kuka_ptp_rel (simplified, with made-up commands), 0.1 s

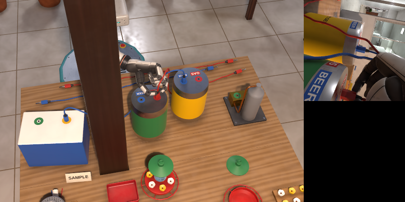R joints -2 43 75 75 59 162, 891 211 263, 87 25 -43, -24 97 8, 0, tips 14 51 153, 26 80 156, 9 62 94, -14 58 84, -30 58 76. Torso joints 459. Base. Camera 1889 -33 1563, -59 13 -79, 19 98 1

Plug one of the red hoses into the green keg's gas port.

PTP_REL {A1 -0.01, A2 -0.48, A3 -0.50, A4 -0.80, A5 0.00, A6 1.26}
SET_thumb({thumb_x -1.9, thumb_y -8.7, thumb_z 3.1})
SET_index({index_x -2.0, index_y 9.9, index_z 3.5})
SET_middle({middle_x 0.1, middle_y 0.0, middle_z 4.2})
SET_ring({ring_x 0.2, ring_y -0.9, ring_z 2.4})
SET_little({little_x -0.3, little_y 0.2, little_z 2.0})
